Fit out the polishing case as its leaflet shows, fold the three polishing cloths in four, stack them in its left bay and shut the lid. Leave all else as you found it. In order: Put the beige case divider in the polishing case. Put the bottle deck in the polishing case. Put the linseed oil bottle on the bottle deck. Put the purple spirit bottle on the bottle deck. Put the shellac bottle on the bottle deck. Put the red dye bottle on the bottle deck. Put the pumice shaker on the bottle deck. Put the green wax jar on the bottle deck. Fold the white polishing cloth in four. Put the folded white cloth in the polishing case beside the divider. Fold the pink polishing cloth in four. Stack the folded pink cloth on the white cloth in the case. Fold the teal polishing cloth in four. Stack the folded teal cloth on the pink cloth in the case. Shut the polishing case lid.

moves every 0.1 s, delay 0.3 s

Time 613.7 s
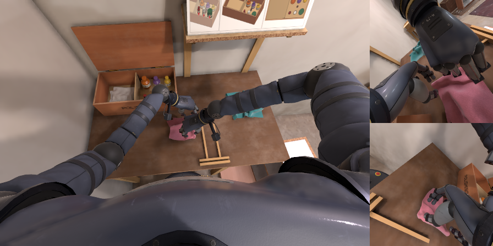C566 R508675316504600501401504490030t515525624i524569625m506570625r490540566l478539560e592577315 L505675343505600500401505489026t515474624i524432625m507433625r490460566l478461560e439619276 E494566

hold
hold
R502504502500500501500t500498500i500502500m500502500 L502503501500500501500t500504500i500496500m500496500
R504507504500500502500 L505507502500500502500
R507511506499500503500e502504497 L507511502499500503500
R509515509499500504500e506512491 L509514503499500504500
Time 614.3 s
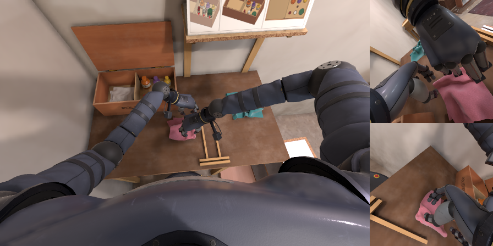C566 R507674316503600501401503490030t515525624i524570625m506570625r490540566l478539560e592576315 L505674343504600500401504489026t515474624i524432625m507432625r490460566l478461560e439619276 E494566

R509517509500500505500 L508516503500500505500
R508517507500500504500 L508517503500500504500e509494509
R506518504500500503500 L505517501500500503500e504493511
R503519503500500502500 L502517501500500502500e502493510
R501517502500500502500 L500516500e502495507
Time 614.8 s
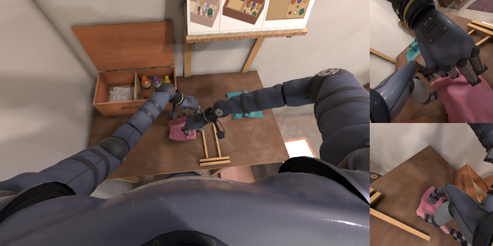C566 R511681320496600500401496490034t515523624i524571625m506571625r490540566l478539560e595583309 L508681344497600499401497489034t515478624i524429625m507429625r490460566l478461560e445616280 E494566

R500515500 L500513500500500501500e503496505
R500511500 L500510500e502497504
R500508500 L500507500e501498503
Le500499502
L500501500
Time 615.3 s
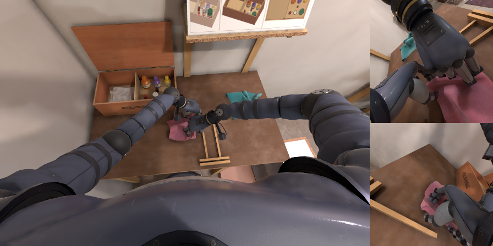C566 R512690321493600499401493490034t515523624i524571625m506571625r490540566l478539560e595592304 L509689345493600499401493489034t515478624i524429625m507429625r490460566l478461560e447613284 E494566

R500501500
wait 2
Rt500505500i500497501m500497501 Lt500496500i500503500m500504500
R499501500i500496500m500496500 Lt500495500i500504500e496498502
R498501500t500505500i500495500m500496500 L499500500500500499500m500505500
R499501500500500499500t500504500i500494500m500495500 Lt500496500i500504500m500505500
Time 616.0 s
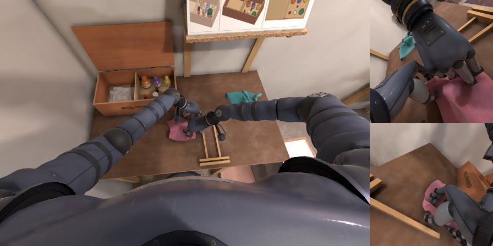C566 R512691321492600499401492490033t515523624i524571625m506571625r490540566l478539560e594593303 L509690345493600499401493489034t515478624i524429625m507429625r490460566l478461560e447613285 E494566

R500501500t500504500 L500500500500500499500t500497500i500504500m500505500
R500501500500500499500t500504500i500495500m500496501 Lt500497500i500504500m500505500e497498502
R500502500t500504500i500494500m500496500 L500500500500500499500t500496500i500504500m500505500
R499502500500500498500t500504500i500494500m500495500 Li500504500m500505500
Rt500505500i500494500m500495500 Lt500496500i500504500m500505500
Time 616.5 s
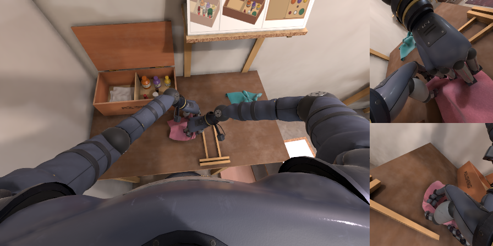C566 R511691321493600499401493490019t515530624i524564626m506565625r490540566l478539560e594593304 L509690345495600499401495489020t515471624i524435625m507437625r490460566l478461560e446612286 E494566

R500502499t500505500i500493500 Lt500496500i500504500m500505500
R500502499500500499500t500506499i499493499m500495500 L500501500500500499500t500496500i500504500m500505500
Rt500507499i499492499m500501500 Lt500495500i499505500m499506499
R500503500t501503499i499491498 Lt500495500i499505500m499506499
R500503500500500498500t501506498i499494498m500497499 L499500500500500499500t500494500i500506500m500506499
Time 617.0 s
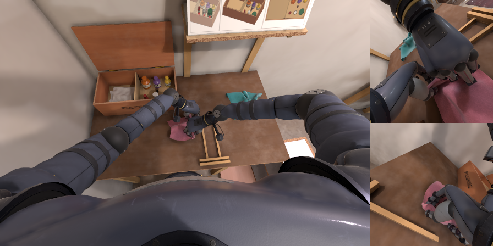C566 R511691321494600500401494490010t515534625i525556627m506560625r490540566l478539560e593592306 L509690345496600499401496489010t515467624i524441625m507443626r490460566l478461560e445612286 E494566

Rt502511497i497493497m500494499r500500498l500501498 Lt500494500i500506500m500506500
Rt502514496i497493497m499494499r500500497l501500497 Li500507499m500506499
Rr500500497l501501497 Li499507498m499504498
Rr500500497l501501497 Lt500489497i498506498m499506497l500500499
Rr500500497 Lt501484495i497507497m499508496r500500497l501500497
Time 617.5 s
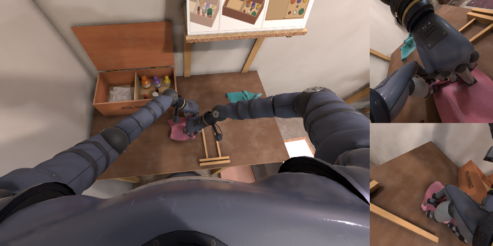C566 R510691321496600500401496490007t513534625i525554626m507558625r490540565l478539559e591591307 L509690345497600499401497489002t515464626i525446627m507448627r490460566l478461560e445613286 E494566

Rr500500497l500500498 Lt501482494i497508497
Rr500500497l500500498 Lm499509496r500500497l501499497
Rl500500498 Li498508497r500500497l501500498
Rr500501497l500501498 Ll500500498
Rl500501498 Lr500500497l500500498
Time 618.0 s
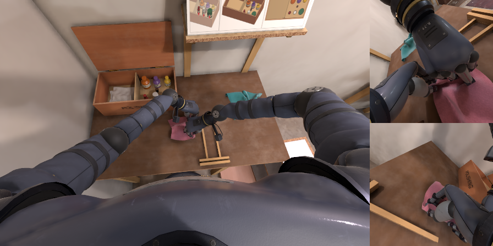C566 R510691321496600500401496490002t512537624i524552626m506556624r490540560l479540554e591591307 L509690345497600499401497489001t515464626i524447626m507448627r490460563l479461557e444613286 E494566

Ll500500498
Rr499501499l500501499 Lr500499497l500499498
R501501499 L500500501l500499498
R500498499r500501499 L499497500r500499498l500499498
R498493499r500502499 L497492500r500499498
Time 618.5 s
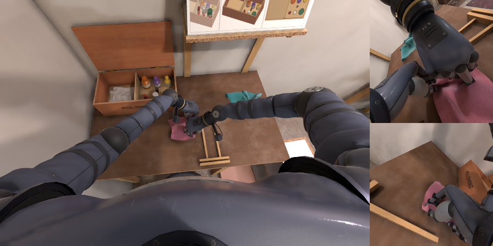C566 R510691321496600500401496490002t512537624i524552626m506556624r490541557l478542551e591591307 L509690345497600499401497489001t515464626i524447626m506449627r490460559l479460553e444613286 E494566

R496486499500501499500t504510497 L494486499500501499500l500499499
R494481499 L493481499r500499499
R492480498500501499500e495477516 L491480498501501499500r499498499
R492480498e493476517 L491480498
R491480498e495482512 L490481499
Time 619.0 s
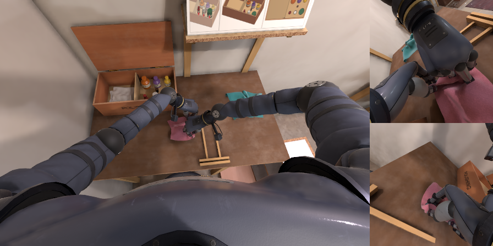C566 R509686321497600500400497491000t512538624i524552626m506556624r490543556l478542551e591586310 L507685344498600499401498490001t515464626i524448626m506449627r490458556l478458551e439613284 E494566

R490481498500500499500e499490505 L489481499500500499500
R489481498501500499500e500493503 L489481499501499499500
R489481499 L489482498
R488482498501499500500 L488482498501500500500
R488482498502499500500 L488482499501500500500
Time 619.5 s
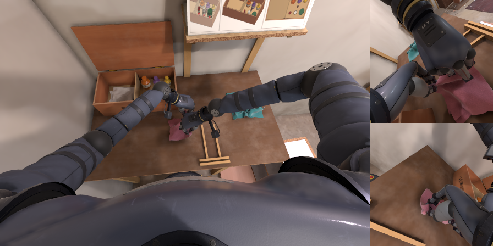C566 R504675320498600501400498491000t512539624i524552626m506556624r490543556l478542551e589578315 L501674344499600501400499490001t515464626i524448626m506449627r490457556l478458551e430613282 E494566

R489482499 L489482499
R489482499501500499500 L489482499501499499500
R489482499 L489481499
R489481499501499500500 L489481499501500500500
R490481500 L489481500
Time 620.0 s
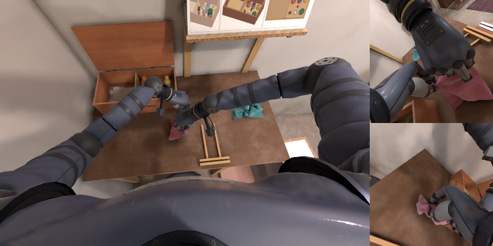C566 R498666319499600503400499490000t512539624i524552626m506556624r490543556l478542551e589575317 L495664343500600504401500489001t515464626i524448626m506449627r490457556l478458551e422612281 E494566

R490481500501500500500 L490481500501500500500
R490482500 L490481500501500500500
R491482499501500500500 L490481500
R491483500502500501500 L491483500501500501500
R492486500 L493486499
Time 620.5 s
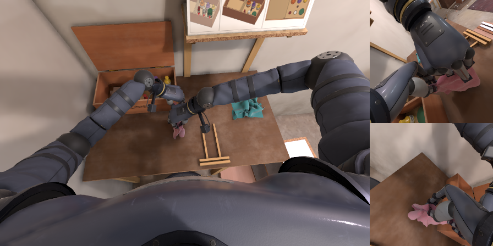C566 R492656319499600505401500490000t512539624i524552626m506556624r490543556l478542551e588572319 L489654343500600506401501489001t515464626i524448626m506448627r490457556l478458551e415610280 E494566

R494490500 L495490500
R496493500 L496493500
R498496500 L498496500
hold
hold
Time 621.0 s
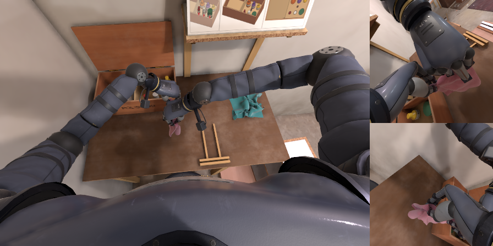C566 R489649319498600507401499490000t512539624i524552626m506556624r490543556l478542551e587570320 L486647343499600507401500489001t515464626i524448626m506449627r490457556l478458551e411608280 E494566

hold
hold
hold
hold
hold
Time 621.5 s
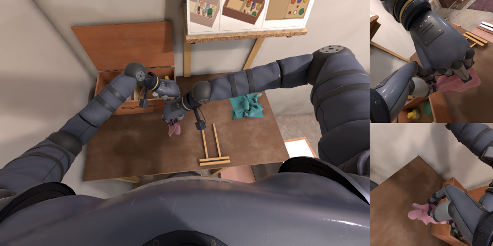C566 R488648319498600507401499490000t512539624i524552626m506556624r490543556l478542551e587570320 L486647343499600507401500489000t515464626i524448626m506449627r490457556l478458551e411608280 E494566

hold
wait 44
R498495500501501500500 L498495501501501500500
R496489501 L496489502
R493482503501502501500 L494482503501502501500
R490477504501503502500e497490504 L493479504500503502500
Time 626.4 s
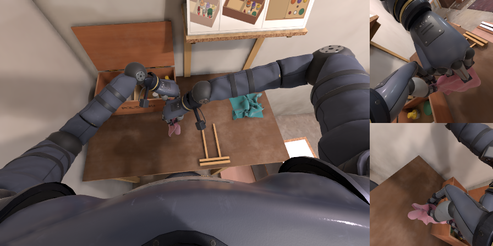C566 R488648319498600507401499490000t512539624i524552626m506556624r490543556l478542551e587570320 L486647343499600507401500489000t515464626i524448626m506449627r490457556l478458551e411608281 E494566

R489475504501503502500 L492477504501503502500
R489475505501503501500 L492476504501503501500
R489476505501503501500 L492476505501503501500
R489477506501503502500 L491477506501503502500
R487478509501503502500 L490479508501503502500
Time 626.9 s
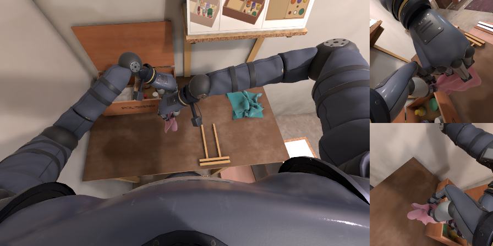C566 R484637321496600509400497494000t512539624i524552626m506556624r490543556l478542551e585565322 L482637345497600509400498494000t515464626i524448626m506449627r490457556l478458551e408603284 E494566

R486481511501504502500 L489481510500504502500
R484486515501504503500 L487485514501504503500
R483490518501504503500 L486488517501503503500
R483493519501503503500 L486492518501503503500
R483496519502503502500 L485496519501504502500
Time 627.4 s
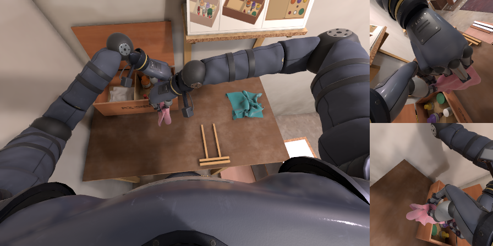C566 R477626326494599511400494501000t512539624i524552626m506556624r490543556l478542551e581562324 L477625349495599511400495500000t515464626i524448626m506449627r490457556l478458551e407597290 E494566

R482497520502504502500 L485498520502504502500
R483498520502504503500 L485497520502503503500
R483498520502503503500e485500503 L486497520501503503500
R483498520502503503500e484500503 L486498520501504503500
R483498520501504503500e483500503 L486498520502504503500
